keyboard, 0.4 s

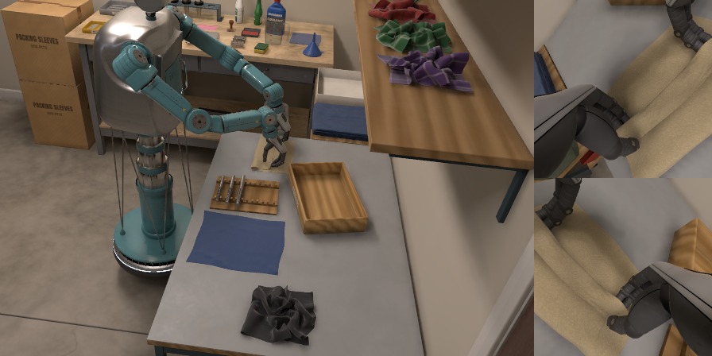R 82 1139 1658, -37 93 2, 93 37 -6, 23, tips 15 27 124, 21 65 125, 4 66 125. L 105 1138 1833, -37 93 7, -91 -38 18, 24, tips 15 -27 124, 21 -66 125, 4 -66 125. Base. Camera 1960, 4 59 80, 100 -6 0

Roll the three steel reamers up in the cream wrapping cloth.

R> a1 r5 l1 z2 index 0 1 0 L> a1 r5 w1 l1
